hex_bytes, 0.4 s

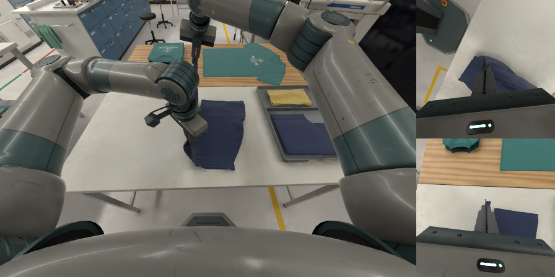R -61 319 677, -17 88 44, 98 19 0, 3. L -60 427 288, 0 99 11, -68 -8 73, 4. Base. Head 0 54. Camera 1414, 0 82 58, 100 0 0

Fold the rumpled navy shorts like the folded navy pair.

782A429128A57FA862FFF6D469B97680C8139C5F4F800800800800800
